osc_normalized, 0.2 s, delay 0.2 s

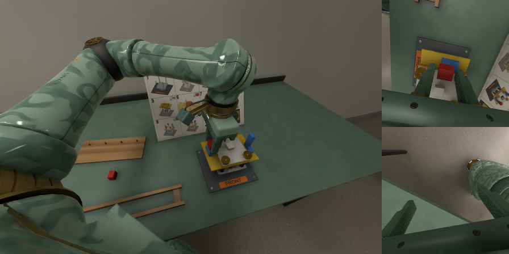R 387 -350 198, 1 0 -100, -100 5 -1, 110. L 411 92 148, -1 1 -100, 74 67 -1, 35. Base. Head 29 46. Camera 184 38 446, 61 33 -72, 48 -88 0

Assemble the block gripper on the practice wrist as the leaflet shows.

[0.000, 0.000, 0.000, 0.000, 0.000, 0.000, -1.00, 0.000, -0.001, 0.180, 0.000, 0.000, 0.000, 0.37, 0.000, 0.000, 0.000, 0.000, 0.000]
